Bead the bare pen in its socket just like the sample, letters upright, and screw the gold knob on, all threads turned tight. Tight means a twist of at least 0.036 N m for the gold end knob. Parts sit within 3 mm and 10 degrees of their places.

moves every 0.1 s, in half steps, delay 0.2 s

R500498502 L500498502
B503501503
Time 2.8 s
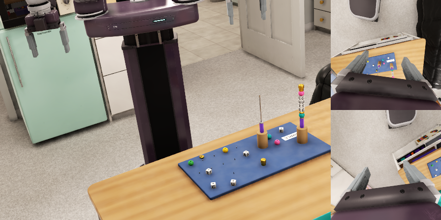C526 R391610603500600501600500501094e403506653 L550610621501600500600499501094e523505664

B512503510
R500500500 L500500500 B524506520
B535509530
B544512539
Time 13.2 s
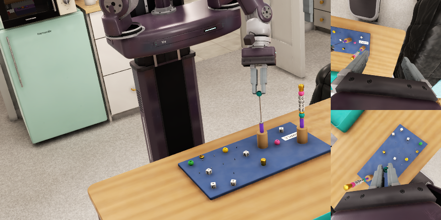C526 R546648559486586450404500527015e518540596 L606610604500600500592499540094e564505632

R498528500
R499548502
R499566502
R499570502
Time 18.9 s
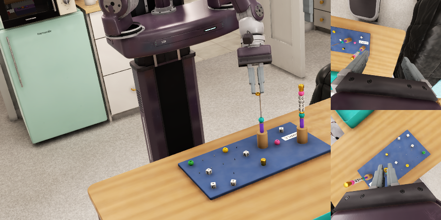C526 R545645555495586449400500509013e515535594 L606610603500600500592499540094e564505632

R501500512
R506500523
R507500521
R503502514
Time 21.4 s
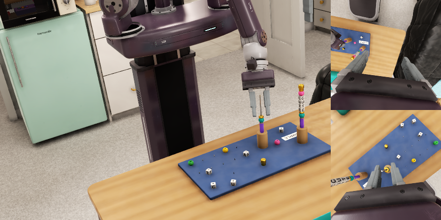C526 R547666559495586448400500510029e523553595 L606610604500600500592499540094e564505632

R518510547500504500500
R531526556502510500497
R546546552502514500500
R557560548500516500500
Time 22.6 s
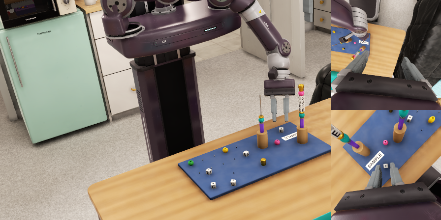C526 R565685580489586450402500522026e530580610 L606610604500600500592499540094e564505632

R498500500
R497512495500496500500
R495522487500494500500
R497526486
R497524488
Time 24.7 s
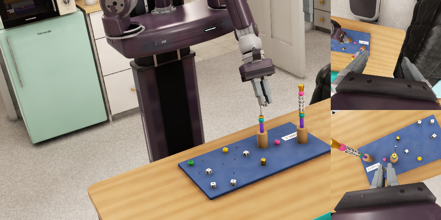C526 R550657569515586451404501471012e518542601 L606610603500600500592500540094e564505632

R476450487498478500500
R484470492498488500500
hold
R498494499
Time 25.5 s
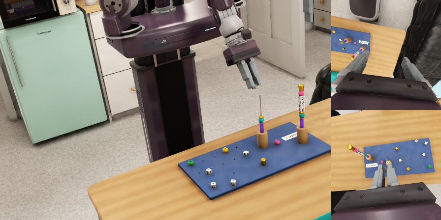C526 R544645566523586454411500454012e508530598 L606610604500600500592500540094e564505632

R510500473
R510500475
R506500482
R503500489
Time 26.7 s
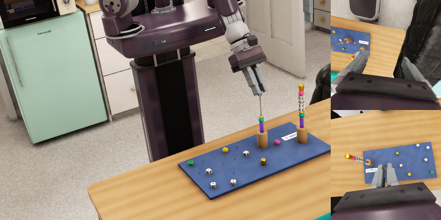C526 R547648559523586454411500454012e510534593 L606610604500600500592499540094e564505632

R497516503
R496536501
R498554500
R496568501
R496556501
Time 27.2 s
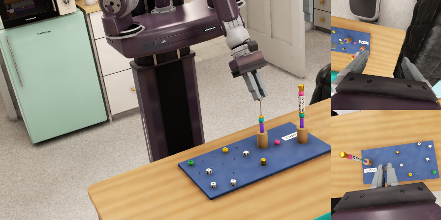C526 R547656559523586454411499454012e513540592 L606610604500600500592499540094e564505632

R496534501501500498514
R498514500
hold
hold
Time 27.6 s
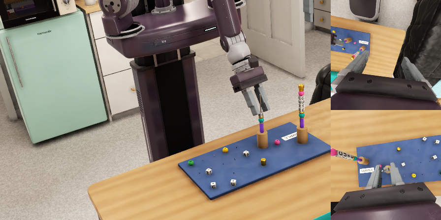C526 R547665559523586454411500455026e515548591 L606610603500600500592499540094e564505632

R497498503
R487494514500502500500
R475490525500508500500
R457490525500520500500
R437494514500532500500
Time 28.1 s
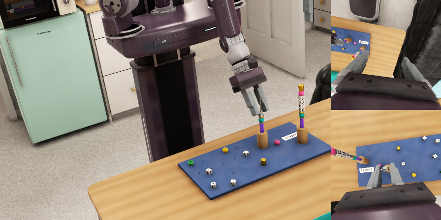C526 R546664561523586454410500456026e514547593 L606610603500600500592500540094e564505632

R422512484500544500500
R412530454500554500500
R412542435500562500500
R418546428500564502500
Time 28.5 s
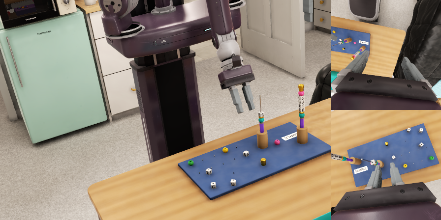C526 R531665560510586450402500482026e513548592 L606610604500600500592500540094e564505632

R419550423500564502500
R425548422498562500500
R435542430498556500500
R444538440500546500500
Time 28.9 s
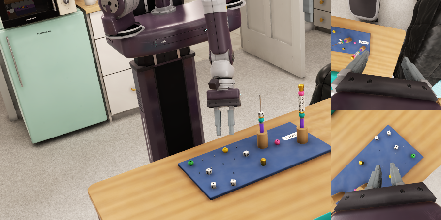C526 R514676544485586451404500529026e512559576 L606610603500600500592499540094e564505632

R463530460500532500500
R480522478498520500500
R492510492
R497502497
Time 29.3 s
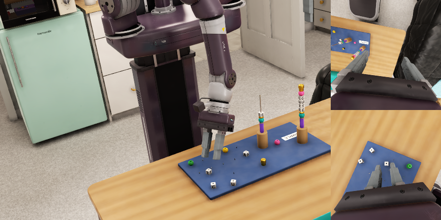C526 R504684533470586458418499557026e509567567 L606610603500600500592499540094e564505632

hold
hold
R496504499500508498500
R496508499500516498500
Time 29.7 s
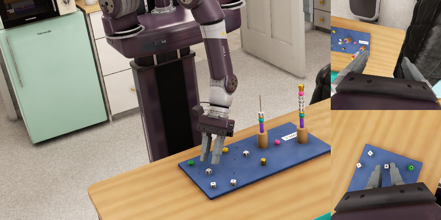C526 R504685532469586458419500559026e509567566 L606610604500600500592500540094e564505632

R495512497500518500500
R493518496500516500500
R490522494500510500500
R490520492
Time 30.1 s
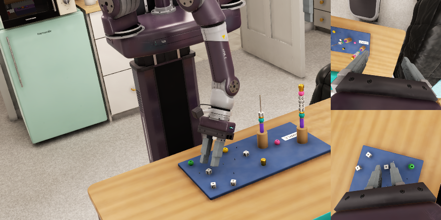C526 R503687532465586462426500567026e509571565 L606610604500600500592499540094e564505632

R493512496
R496504501500500500481
R499498502
hold
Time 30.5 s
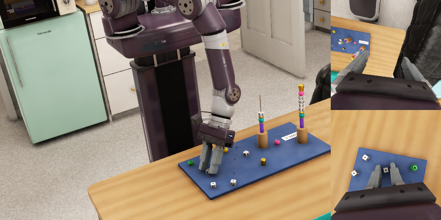C526 R502691530464586463428500570024e509574564 L606610603500600500592499540094e564505632

hold
R498498500500498498500
R503490503500492498500
R508478508500482500500
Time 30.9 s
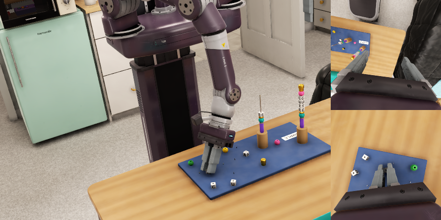C526 R502691531464586463428500569012e509574564 L606610604500600500592500540094e564505632

R526454520500464500500
R544432534500450500500e516428539 Le500502500
R556420544500444500500
R562416549500440502500
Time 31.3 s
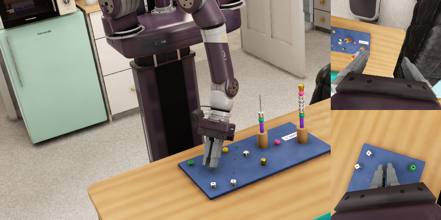C526 R506684534473586456415500553012e511564569 L606610603500600501592499540094e564506632

R562420549500438502500
R562424549500438500500
R564424548500438500500
R564424548500440500500
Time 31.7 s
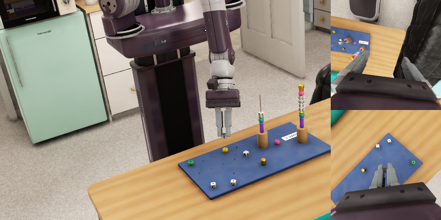C526 R520666544495586449400500509012e510546582 L606610604500600500592500540094e564506632

R554430544500446500500
R546440536500454500500
R533456525500466500500
R518472516500480500500
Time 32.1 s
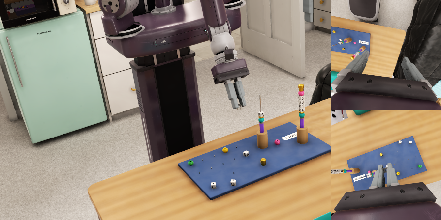C526 R533650554517586451406500467012e505532590 L606610604500600500592500540094e564506632

R508486508500490500500
hold
hold
hold
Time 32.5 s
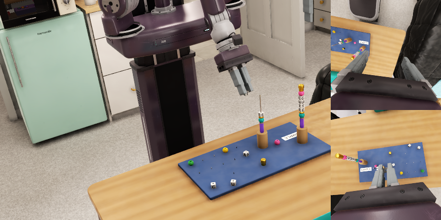C526 R537645557523586454411499454012e504530591 L606610604500600500592500540094e564506632

R516500504
R533500508
R537500509
R535500510
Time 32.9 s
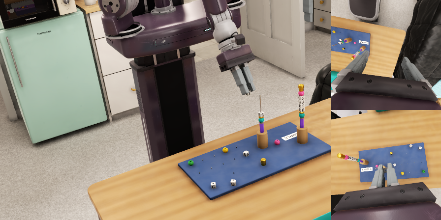C526 R541645558523586454411499454012e506530592 L606610603500600500592499540094e564506632

R527500508
R514500505501500498500
R505502503
R500504500
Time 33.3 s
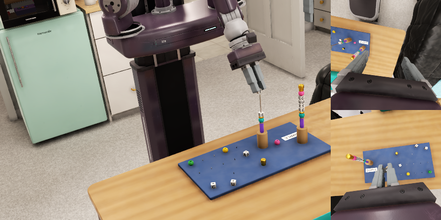C526 R547646559523586454411500454012e509532593 L606610604500600500592499540094e564506632

R498508500
R496508501
hold
R498500500
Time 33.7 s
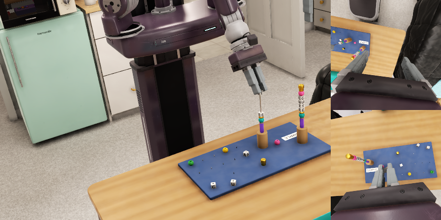C526 R548648559524586455411500454012e510533593 L606610603500600500592499540094e564506632

hold
hold
R496512501
R496528501
R496544501
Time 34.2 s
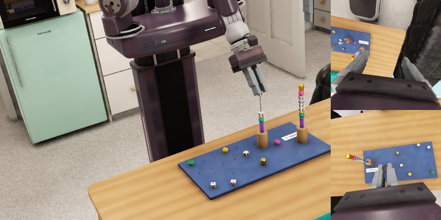C526 R548649559524586455411500454012e510535593 L606610604500600500592499540094e564506632

R496552501
R498544500
R498526500500500500514
R496510501
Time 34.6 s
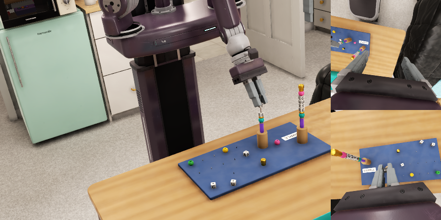C526 R547660559523586454411500454012e514544592 L606610603500600500592499540094e564506632

hold
R498498500
R497498503
R488494511
R479490522
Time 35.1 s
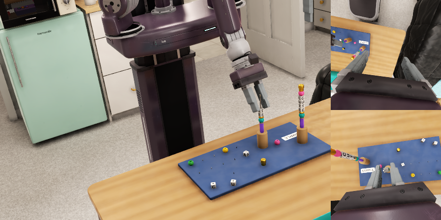C526 R547661559523586454411500454026e514545592 L606610604500600500592499540094e564506632

R460490522500504500500
R443494510500512500500
R434506482500526500500
R433518455500540500500
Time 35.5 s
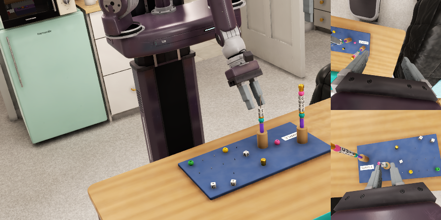C526 R541660563522586454410500457026e511542594 L606610604500600500592500540094e564506632

R439532429500544500500
R451542411500542500500
R460548405500538500500
R468548403498532500500
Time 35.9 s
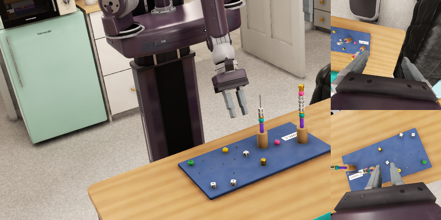C526 R528665551508586450401500484026e510549583 L606610604500600500592499540094e564506632

R474546403498528500500
R476548405498526500500
R482544418498520500500
R485538432500516498500
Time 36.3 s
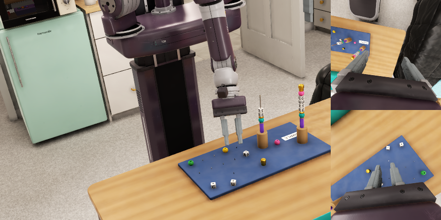C526 R521676530496586449400500508026e509561568 L606610603500600500592499540094e564506632

R491526455500512498500
R493516473498508500500
R497508488498504500500
hold
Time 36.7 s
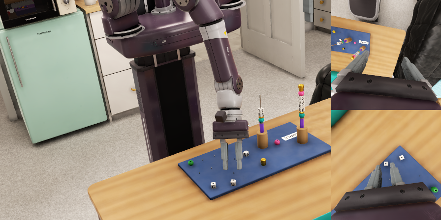C526 R519684517490586450402500520026e507570561 L606610603500600500592499540094e564506632

hold
hold
R498502499500506498500
R497508497500512498500
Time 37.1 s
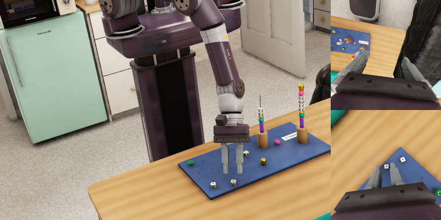C526 R519685516489586450402500521026e507570561 L606610604500600500592499540094e564506632

R497516495500512500500
R496522493500510500500
R494522491
R496516493
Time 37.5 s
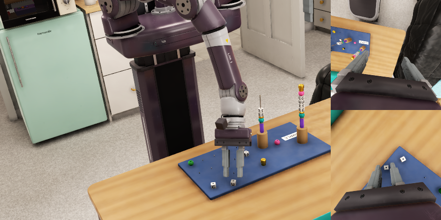C526 R518689514485586451404500529026e508575561 L606610604500600500592499540094e564506632

R497508497
R498500500500500500481
hold
hold
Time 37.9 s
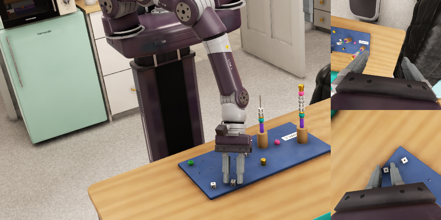C526 R518691513485586451404500530016e507577560 L606610603500600500592499540094e564506632

hold
R499496502
R502488508500498500500
R507476519500494500500
R517454535500482500500
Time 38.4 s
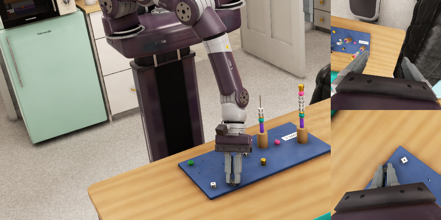C526 R518691514485586451404500529012e508576560 L606610603500600500592499540094e564506632

R525434551500472500500
R528424561500462500500e509416537 Le502502500
R529420567500454500500
R531418568500450500500
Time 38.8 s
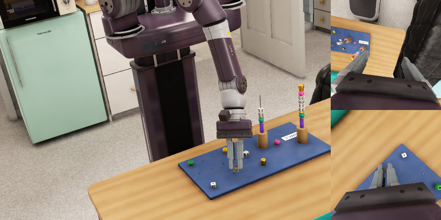C526 R523679522493586449401500513012e509562567 L606610604500600500592500540094e564506632

R531418568502448501500
R533416566502452501500
R532418564500460500500
R529428559500468500500
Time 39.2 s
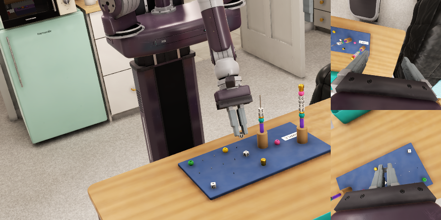C526 R530661537512586450403500476012e506543578 L606610604500600500592500540094e564506632

R524444548500478500500
R516460533502488500500
R509474518502494500500
R502486510500496500500
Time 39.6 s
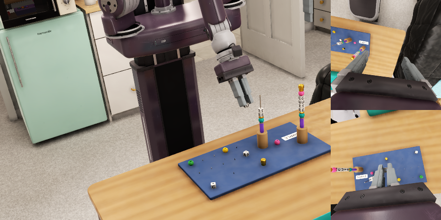C526 R536647548523586453410500456012e503531586 L606610604500600500592500540094e564506632

hold
hold
R498500500
R500500502
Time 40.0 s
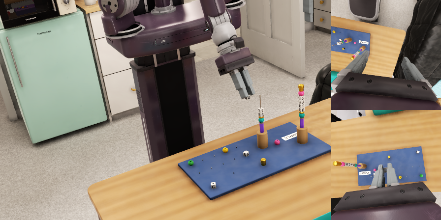C526 R537645550524586454411500454012e503530587 L606610603500600500592499540094e564506632

R514500515
R528500530
R536498536
R538500536
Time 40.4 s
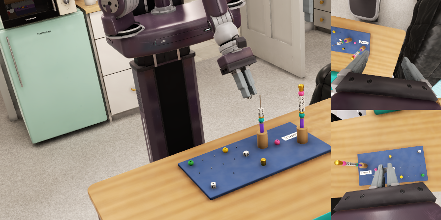C526 R541646553523586454411500454012e505531589 L606610603500600500592499540094e564506632

R527500526
R514500515
R506502507
R499506502
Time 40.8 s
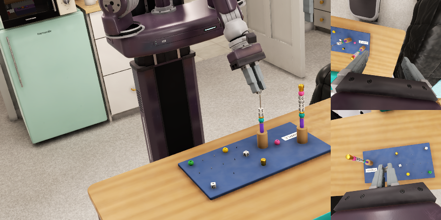C526 R547646559523586454411500454012e509532593 L606610604500600500592499540094e564506632

R496508501
R498508500
hold
hold
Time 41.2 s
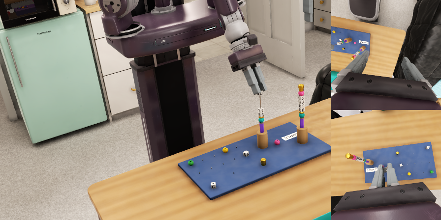C526 R548648559523586454411500454012e510533593 L606610604500600500592499540094e564506632

hold
R496508501
R496520501
R496534501
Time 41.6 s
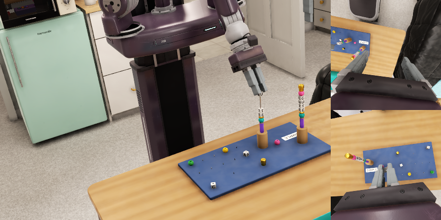C526 R547649559523586454411500454012e510534593 L606610604500600500592499540094e564506632

R498540500
R496534501
R496520501500500500514
R496508501
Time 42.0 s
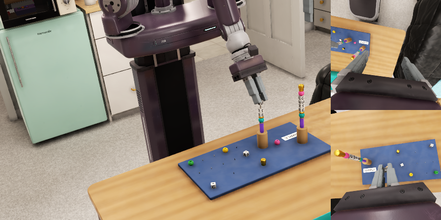C526 R547657559523586454411500454012e513541592 L606610603500600500592499540094e564506632

R498500500
hold
R497496503
R489494513
R477490522
